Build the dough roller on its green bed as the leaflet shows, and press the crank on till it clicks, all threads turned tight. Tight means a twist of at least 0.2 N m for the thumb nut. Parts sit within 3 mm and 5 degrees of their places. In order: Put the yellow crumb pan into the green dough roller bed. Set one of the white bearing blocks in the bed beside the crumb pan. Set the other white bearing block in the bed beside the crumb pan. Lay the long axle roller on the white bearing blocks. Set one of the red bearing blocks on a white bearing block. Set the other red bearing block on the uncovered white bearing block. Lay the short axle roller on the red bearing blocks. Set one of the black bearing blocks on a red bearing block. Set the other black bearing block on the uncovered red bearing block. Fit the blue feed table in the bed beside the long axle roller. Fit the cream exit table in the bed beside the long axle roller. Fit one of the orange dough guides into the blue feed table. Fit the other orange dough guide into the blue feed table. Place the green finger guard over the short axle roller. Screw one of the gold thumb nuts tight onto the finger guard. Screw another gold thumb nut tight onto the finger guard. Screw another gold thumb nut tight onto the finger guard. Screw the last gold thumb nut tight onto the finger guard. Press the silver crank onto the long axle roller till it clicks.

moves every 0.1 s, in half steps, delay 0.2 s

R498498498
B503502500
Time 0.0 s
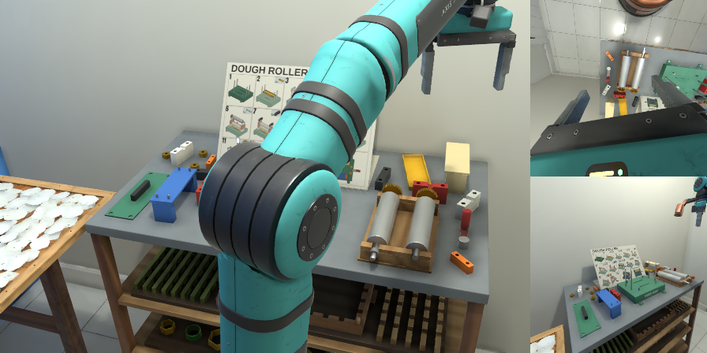C530 R573588467500600500400500498110

B511508500
B522515500
B533522500
B541528500
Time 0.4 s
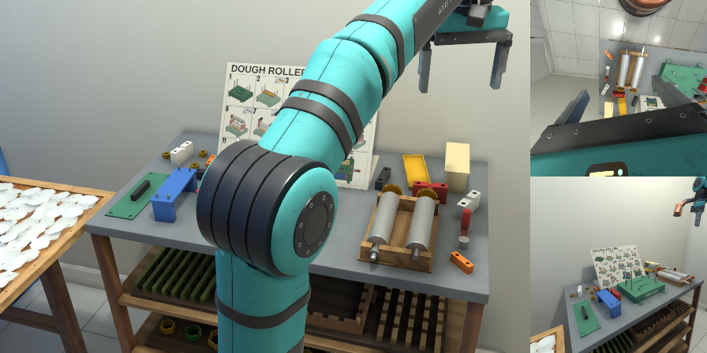C530 R570588471500600500400500498110

B547532500
B550535500
R498496496 B552535500
B550534500
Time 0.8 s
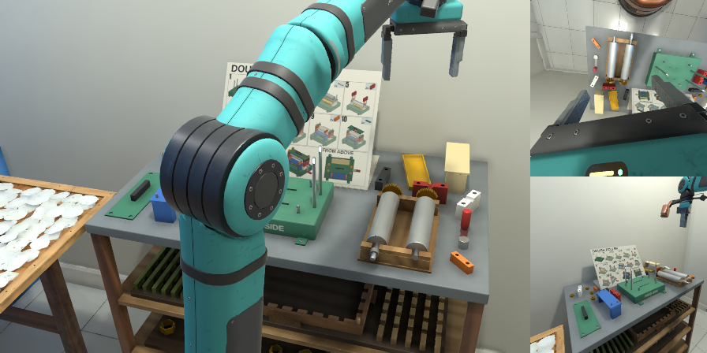C530 R556589491500600500400500498110

B546532500
B540528500
B532521500
B521514500
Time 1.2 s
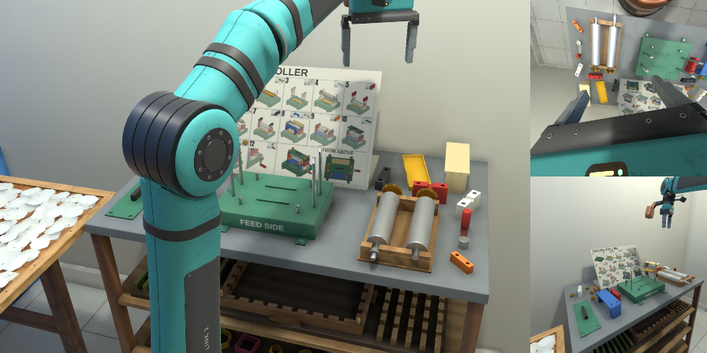C530 R540588513500600500400500498110

B510507500
hold
hold
hold
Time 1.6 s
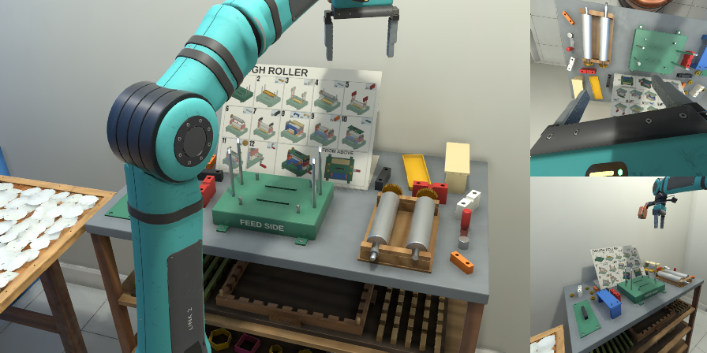C530 R538588516500600500400500498110

hold
hold
hold
hold
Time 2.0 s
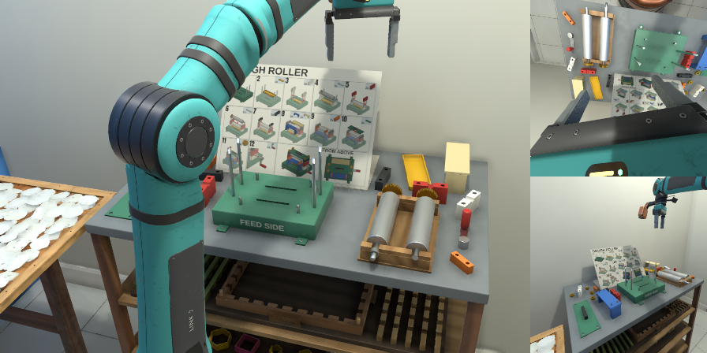C530 R538588516500600500400500498110

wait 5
E490496
E468488
E445479
E437476
E451482
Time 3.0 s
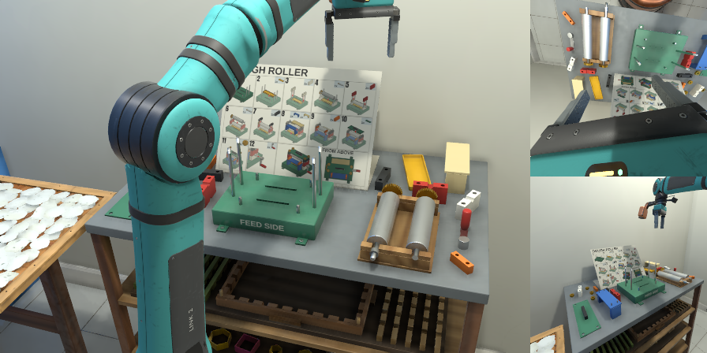C530 R538588516500600500400500498110

hold
hold
hold
hold
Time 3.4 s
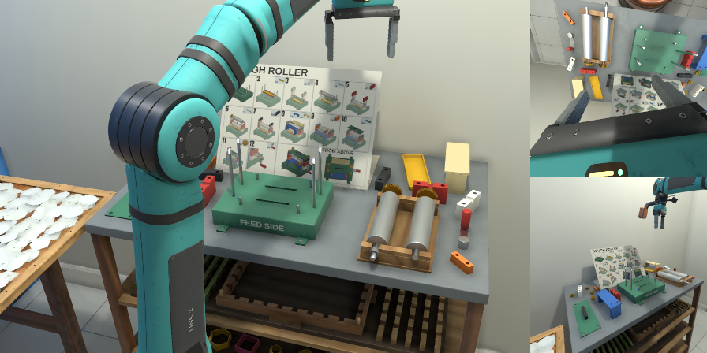C530 R538588516500600500400500498110

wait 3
E500514
E500541
E500576
E500604
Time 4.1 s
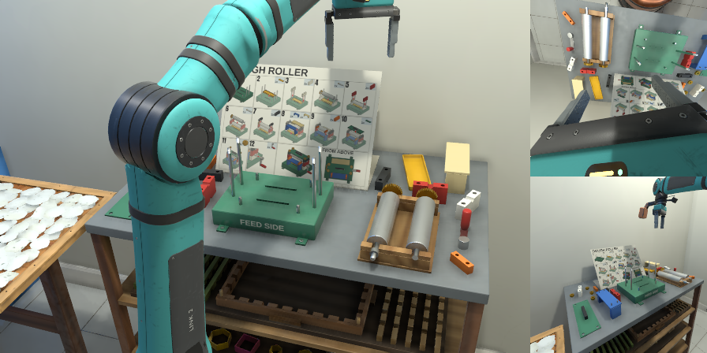C530 R538588516500600500400500498110

E500617
E500610
E500586
hold
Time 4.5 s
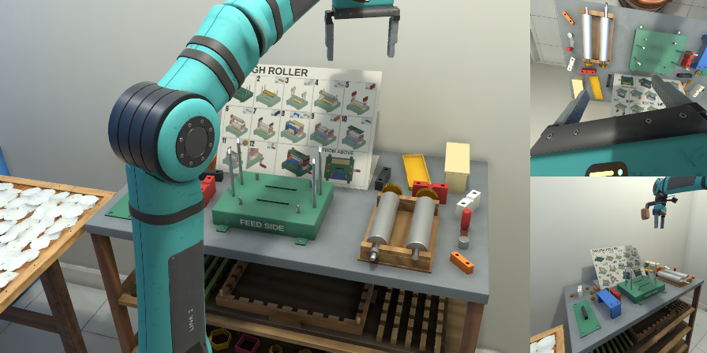C530 R538588516500600500400500498110

hold
hold
hold
hold
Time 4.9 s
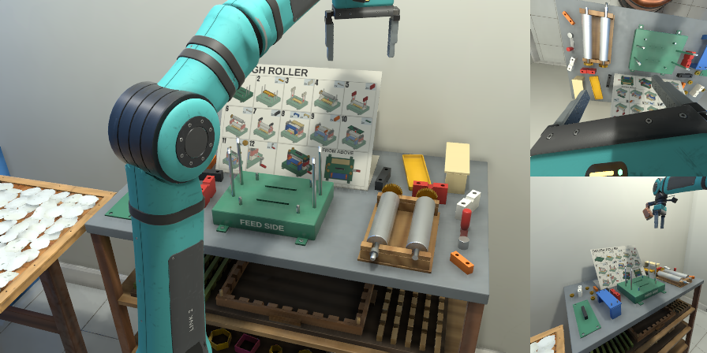C530 R538588516500600500400500498110

hold
hold
R506508504500500500462
R516524512
R536550527500502500500
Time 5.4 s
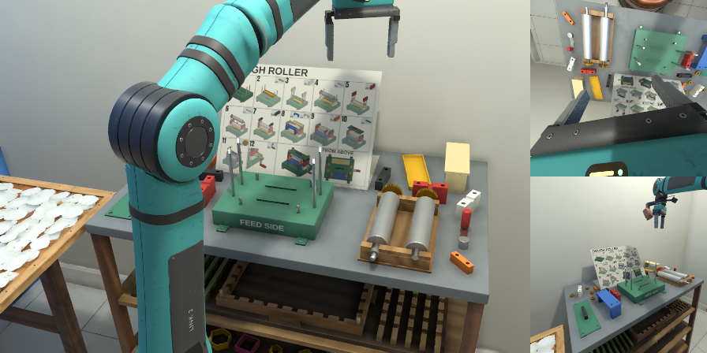C530 R538589516500600500400500498095

R553574539500504500500
R567592549500504500500
R572602550500506500500
R574606552502506498500
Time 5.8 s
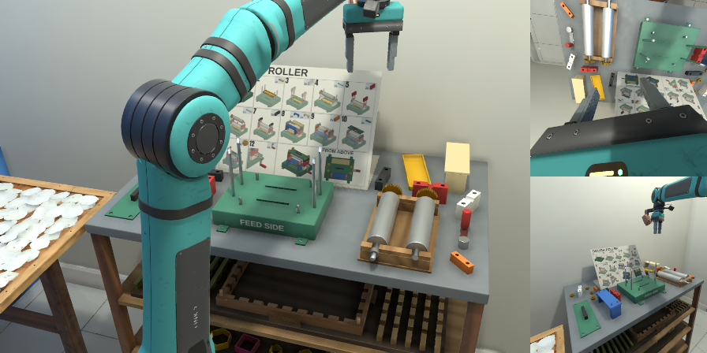C530 R547602523499600499400499500072

R573606549502506498500
R571608548502506498500
R570610550500506500500
R568610553500508500500
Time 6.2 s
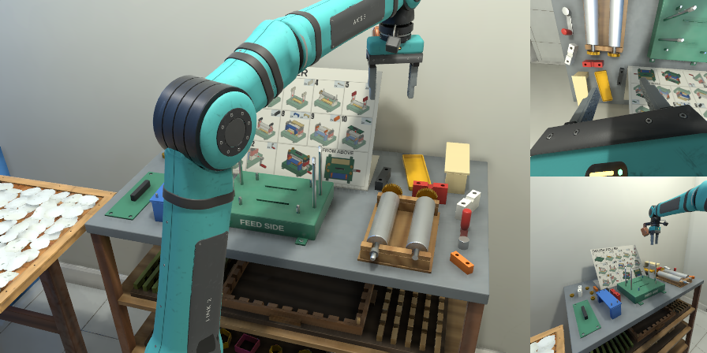C530 R561622533500600500400500504072

R567612555
R562612556502506498500
R558614556502506498500
R550616550
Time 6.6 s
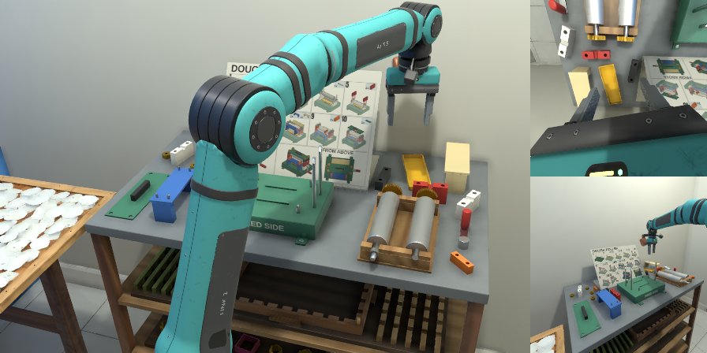C530 R574644544499600500400499508072

R542616542
R527606525500502500500
R511590511
R502564502
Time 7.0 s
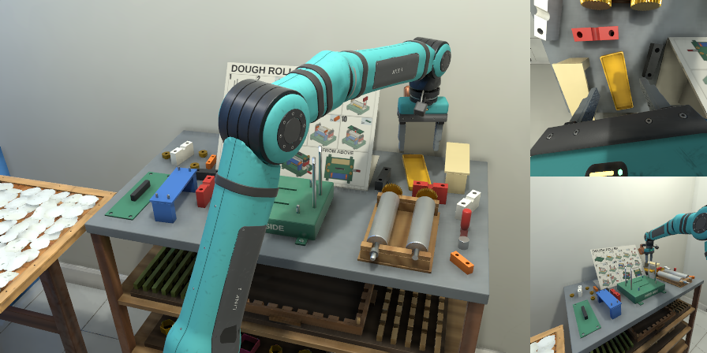C530 R583666552500600500401500511072

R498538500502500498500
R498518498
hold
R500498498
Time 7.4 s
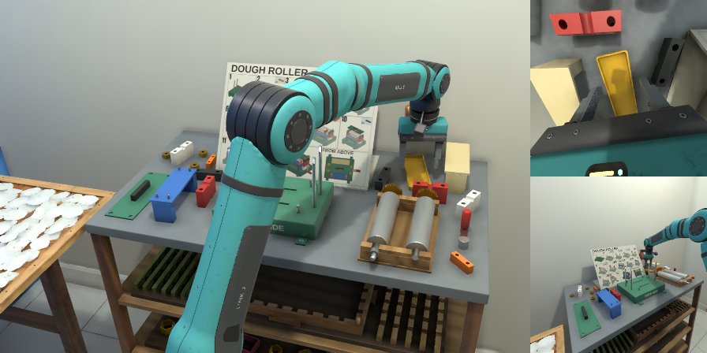C530 R583676553500600500401500511072

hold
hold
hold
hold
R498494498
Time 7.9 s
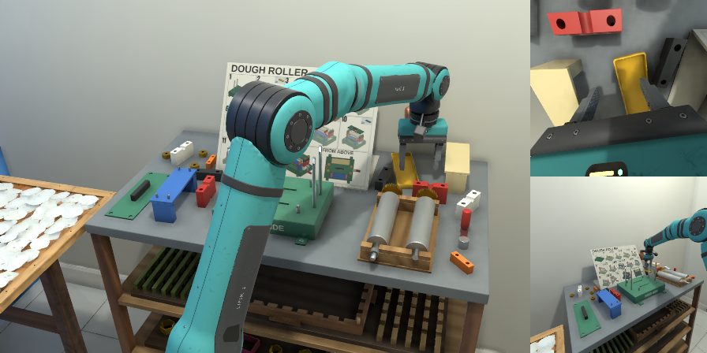C530 R583676553500600500401500511072

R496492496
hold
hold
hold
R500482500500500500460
